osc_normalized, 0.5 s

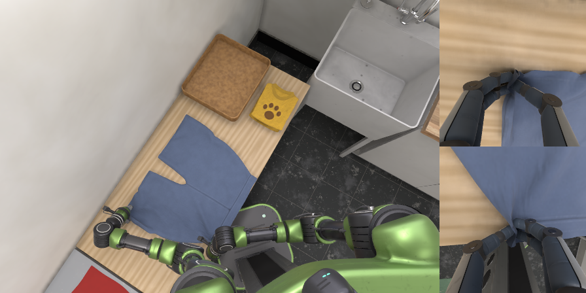R 130 202 17, 13 2 -99, 70 -71 7, 0, tips 0 -6 142, 12 9 145, -12 11 144. L 367 558 15, 10 9 -99, 65 -76 0, 0, tips 0 5 141, 12 -8 144, -12 -8 144. Base. Camera 239 137 1373, 23 -6 -97, -29 -96 0

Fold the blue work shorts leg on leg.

[0.004, -0.004, 0.055, 0.007, -0.005, -0.012, 1.00, 0.000, 0.029, -0.023, 0.000, -0.033, -0.018, 0.000, -0.026, -0.018, 0.002, 0.000, 0.091, 0.011, 0.000, 0.000, 1.00, 0.000, -0.044, -0.035, 0.000, 0.043, -0.024, 0.000, 0.034, -0.021, 0.000, 0.000, 0.000]
